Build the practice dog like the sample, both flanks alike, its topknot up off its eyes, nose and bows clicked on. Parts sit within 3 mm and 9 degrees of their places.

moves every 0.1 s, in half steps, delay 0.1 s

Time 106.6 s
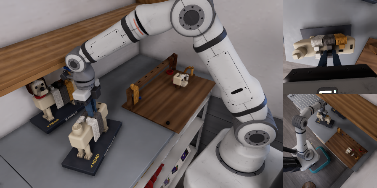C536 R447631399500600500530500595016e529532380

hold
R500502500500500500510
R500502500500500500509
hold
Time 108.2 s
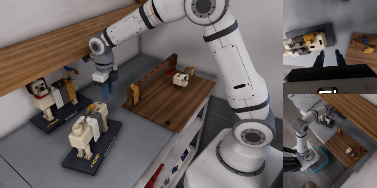C536 R462627424498600500542501591035e539528387

R564516599501514502500
R563516597501516502500
R562514596503516501500
R558514591503514501500
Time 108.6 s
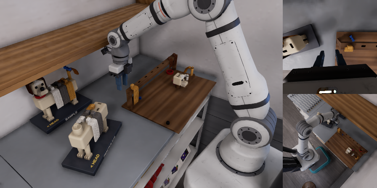C536 R475630445497600501551501586035e543528395

R548512574503510501500
R534508552501508502500
R518504527
hold
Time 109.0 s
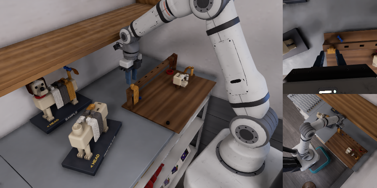C536 R483632459496600502557501582035e546529402

R500500500502500499500
R499500498
hold
R500502500500500500494
